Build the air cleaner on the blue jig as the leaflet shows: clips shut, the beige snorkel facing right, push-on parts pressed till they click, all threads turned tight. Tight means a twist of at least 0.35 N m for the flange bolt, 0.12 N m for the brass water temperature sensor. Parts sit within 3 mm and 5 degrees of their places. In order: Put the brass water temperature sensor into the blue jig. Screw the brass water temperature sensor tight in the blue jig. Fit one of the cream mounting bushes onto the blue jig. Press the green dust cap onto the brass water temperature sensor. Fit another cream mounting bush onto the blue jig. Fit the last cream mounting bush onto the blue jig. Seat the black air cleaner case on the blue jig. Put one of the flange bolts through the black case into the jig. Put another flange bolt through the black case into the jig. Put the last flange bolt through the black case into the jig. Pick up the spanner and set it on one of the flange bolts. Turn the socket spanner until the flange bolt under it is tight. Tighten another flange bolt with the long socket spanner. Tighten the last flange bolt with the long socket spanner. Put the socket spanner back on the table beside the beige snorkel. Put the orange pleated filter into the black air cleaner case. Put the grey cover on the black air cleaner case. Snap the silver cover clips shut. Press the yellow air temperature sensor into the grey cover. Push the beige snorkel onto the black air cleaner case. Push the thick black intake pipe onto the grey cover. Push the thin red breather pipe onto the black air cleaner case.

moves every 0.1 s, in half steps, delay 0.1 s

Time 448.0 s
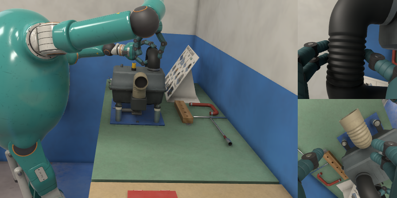C518 R504556570499600499410499543075t500453645i512545647m488545646e498518499 L508569634593498464502600500049t500532644i512466646m488466646e385581681

hold
Lt500472491i500522495m500522495
Lt500493499i500505500m500505500
Lt500501500i500499500m500499500
Lt500502500i500498500m500498500
Lt500503500i500497500m500497500
Lt500505500i500495500m500495500
R500500500 Lt500510501i500492500m500492500
Li500494500m500494500
Lt500505501
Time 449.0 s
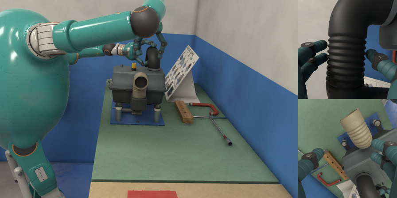C518 R504556570499600499410499543075t500453645i512545647m488545646e498518500 L508569634593498464502600500060t500538644i512461647m488461647e385581681

hold
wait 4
L500498500
hold
hold
hold
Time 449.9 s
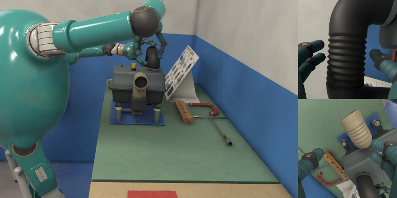C518 R504556570499600499410499543075t500453645i512545647m488545646e498518500 L508568634593498464502600500071t500545646i512456647m488456647e385581681

R497462497501500499500e493476499 L461500515
R496430493e484452499 L422500531499500501500
R494444495e486460498 L406498535490500507500
R496482499501500499500 L415496532479498516500
L433496530461496529500
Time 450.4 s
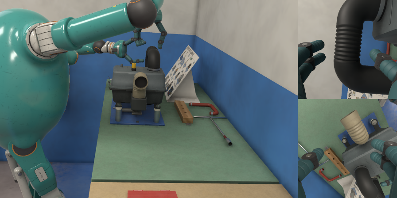C518 R503546569500600500410500543075t500453645i512545647m488545646e495511499 L492568640594500465498600495071t500545646i512456647m488456647e372580686

L448488526446496540500
L460486522439492544500
L465486519438488546500
L469486518439486544500
L472486518442484544500
